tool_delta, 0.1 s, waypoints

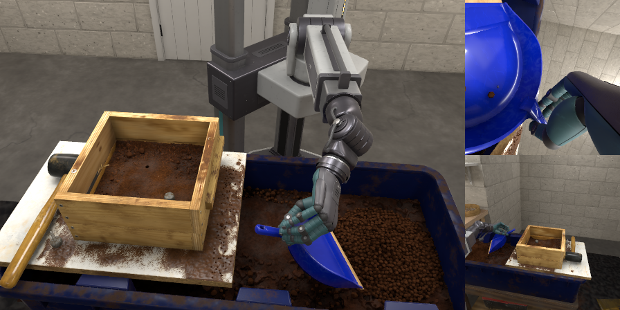R 102 612 441, -83 51 -22, 26 0 -97, 16, tips 17 31 122, 22 63 123, 5 62 123, -12 58 119, -28 59 108. Camera 781, -1 68 73, 100 1 0

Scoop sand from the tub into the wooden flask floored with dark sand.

R497500498502498501486t504533484i498479493m500489495r500500500l500501500
